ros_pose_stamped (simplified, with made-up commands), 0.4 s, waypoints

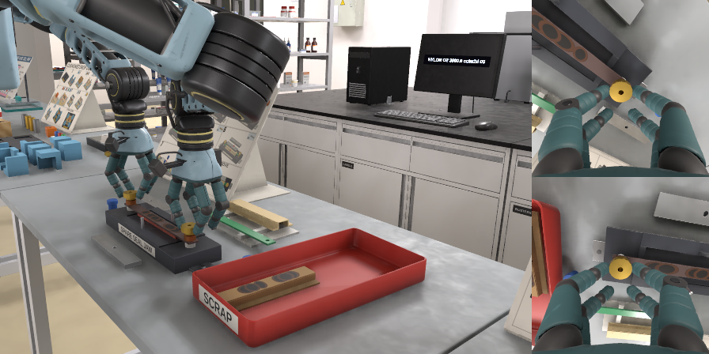R 371 -121 919, 0 0 -100, -16 99 0, 25, tips 19 -20 131, 19 21 131, -19 17 131, -19 -17 131. L 368 131 920, 0 0 -100, -62 78 0, 26, tips 19 22 131, 19 -20 132, -19 -18 131, -19 19 131. Base. Camera -53 -843 1232, 60 75 -27, 78 -62 0
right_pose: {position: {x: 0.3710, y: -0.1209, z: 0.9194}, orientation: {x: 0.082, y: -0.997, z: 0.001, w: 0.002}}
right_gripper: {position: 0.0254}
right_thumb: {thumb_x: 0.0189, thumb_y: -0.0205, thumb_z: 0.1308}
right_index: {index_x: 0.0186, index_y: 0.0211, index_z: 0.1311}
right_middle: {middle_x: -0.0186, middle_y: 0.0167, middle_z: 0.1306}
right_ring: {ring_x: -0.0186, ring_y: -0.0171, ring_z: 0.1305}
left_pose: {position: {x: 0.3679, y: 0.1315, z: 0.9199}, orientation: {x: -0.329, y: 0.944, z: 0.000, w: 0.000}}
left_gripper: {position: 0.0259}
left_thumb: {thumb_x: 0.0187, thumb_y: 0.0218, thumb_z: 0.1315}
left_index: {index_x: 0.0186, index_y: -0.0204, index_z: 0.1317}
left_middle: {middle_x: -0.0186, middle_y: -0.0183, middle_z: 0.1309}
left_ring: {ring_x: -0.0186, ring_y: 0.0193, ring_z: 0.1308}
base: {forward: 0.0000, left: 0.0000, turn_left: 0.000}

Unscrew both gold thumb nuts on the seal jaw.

right_pose: {position: {x: 0.3594, y: -0.1066, z: 0.9194}, orientation: {x: 0.571, y: -0.821, z: 0.000, w: -0.002}}
right_gripper: {position: 0.0055}
right_thumb: {thumb_x: 0.0181, thumb_y: 0.0157, thumb_z: 0.1094}
right_index: {index_x: 0.0186, index_y: -0.0309, index_z: 0.0904}
right_middle: {middle_x: -0.0186, middle_y: -0.0292, middle_z: 0.0957}
right_ring: {ring_x: -0.0186, ring_y: 0.0291, ring_z: 0.0955}
left_pose: {position: {x: 0.3501, y: 0.1380, z: 0.9199}, orientation: {x: -0.759, y: 0.651, z: 0.001, w: -0.001}}
left_gripper: {position: 0.0057}
left_thumb: {thumb_x: 0.0184, thumb_y: -0.0148, thumb_z: 0.1104}
left_index: {index_x: 0.0186, index_y: 0.0276, index_z: 0.0949}
left_middle: {middle_x: -0.0186, middle_y: 0.0252, middle_z: 0.1006}
left_ring: {ring_x: -0.0186, ring_y: -0.0244, ring_z: 0.1005}
base: {forward: -0.0004, left: 0.0004, turn_left: 0.001}
